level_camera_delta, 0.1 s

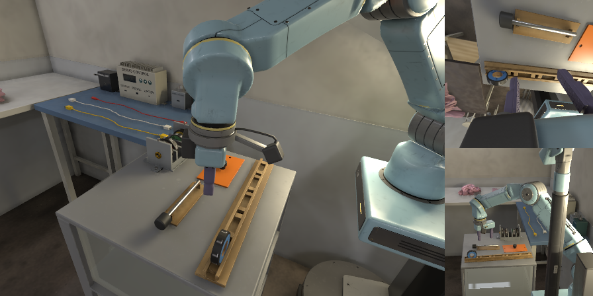R -3 253 317, 0 100 0, 3 0 100, 58. Base. Camera 356, 4 49 87, 100 -8 0

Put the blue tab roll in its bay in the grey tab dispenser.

R510501451500522500500 B500500500
